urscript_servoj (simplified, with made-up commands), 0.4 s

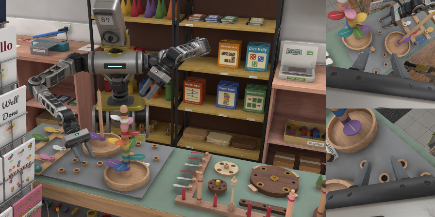R joints 83 31 -97 75 -98 32 6, 642 -75 925, 54 48 -69, 66 -75 0, 48. L joints 133 51 -121 90 -42 60 -36, 516 182 1171, 30 -59 -75, -89 -45 0, 52. Torso joints 411. Base. Camera 2018 258 1800, -91 0 -42, 0 100 0
right: servoj([1.4431, 0.5369, -1.6871, 1.3005, -1.7036, 0.5581, 0.1026])
right: rq_move(143)
left: servoj([2.3215, 0.8962, -2.1040, 1.5670, -0.7249, 1.0421, -0.6255])
left: rq_move(135)
set_torso([0.411])
set_base([0.000, 0.000, 0.0000])

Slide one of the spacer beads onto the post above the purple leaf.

right: servoj([1.4429, 0.5940, -1.6742, 1.3580, -1.6624, 0.5677, 0.0342])
